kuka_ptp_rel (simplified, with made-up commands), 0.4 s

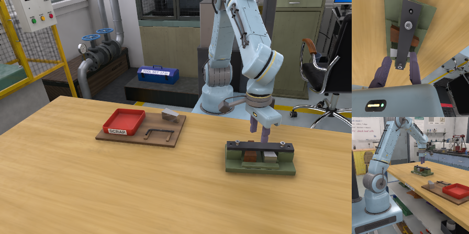R joints -20 24 5 96 -22 71 -122, 513 203 110, 0 0 -100, -79 -62 0, 42. Torso joints 363. Camera 1150 225 549, -78 -32 -53, -34 94 -7

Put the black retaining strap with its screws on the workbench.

PTP_REL {A1 -6.40, A2 1.29, A3 -6.59, A4 2.61, A5 4.33, A6 -4.89, A7 22.68}
